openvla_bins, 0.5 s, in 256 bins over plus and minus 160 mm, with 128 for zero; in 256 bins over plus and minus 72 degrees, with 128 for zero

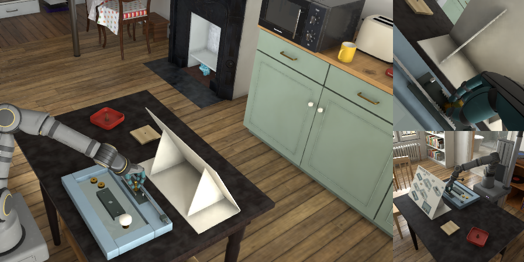R -220 194 1480, -3 83 56, 79 -32 52, 6, tips 13 29 105, 21 48 106, 5 46 106. Base. Camera 1851, 8 -80 -59

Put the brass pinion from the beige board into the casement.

128 129 129 128 127 127 24 128 119 130 129 133 129 128 134 131 128 128 128
